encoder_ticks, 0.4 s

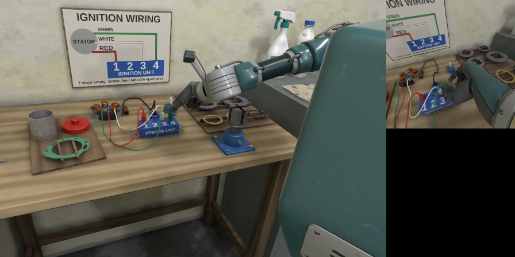R joints 84 66 -107 120 16 -69 152, 576 -259 90, 62 30 -73, 49 -87 5, 16, tips 15 25 124, 15 69 125, 6 43 74, -10 41 65, -21 39 59. Torso joints 660. Base. Camera 59 288 427, 55 -68 -48, -75 -65 8
3003,2800,835,3413,2228,1263,3783,16,15,25,124,15,69,125,6,43,74,-10,41,65,-21,39,59,660,0,0,2048

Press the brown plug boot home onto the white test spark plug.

3158,2754,840,3408,2517,1201,3489,15,16,26,124,15,69,125,6,43,73,-10,40,65,-22,39,59,659,0,0,2048
